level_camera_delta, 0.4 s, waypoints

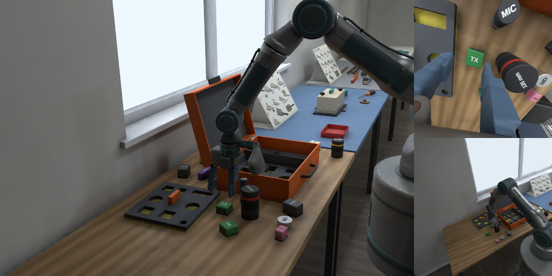R 55 605 1223, -1 100 1, 87 1 -49, 57. Base. Camera 685, -1 32 95, 100 3 0

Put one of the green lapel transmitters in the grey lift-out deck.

R501556500499499500500 B500500500
